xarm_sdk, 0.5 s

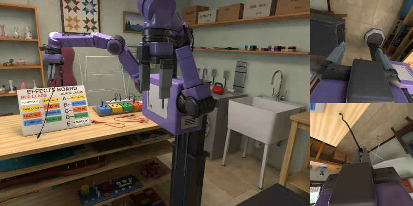R 569 -382 1239, 21 30 -93, -81 58 1, 11. L 383 394 1304, 0 0 -100, 0 -100 0, 94. Base. Camera 660 859 1413, -50 -83 -26, -86 51 3
right.set_servo_cartesian([568.6, -382.0, 1239.5, 179.6, 21.4, -125.6])
right.set_gripper_position(97)
left.set_servo_cartesian([383.0, 393.9, 1303.5, -180.0, 0.0, 0.0])
left.set_gripper_position(850)
base.move(0.0, 0.0, 0.0)

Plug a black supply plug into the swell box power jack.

right.set_servo_cartesian([579.7, -372.8, 1289.4, 180.0, 17.3, -148.4])
right.set_gripper_position(0)
left.set_servo_cartesian([383.2, 393.7, 1303.6, -180.0, 0.0, 0.0])
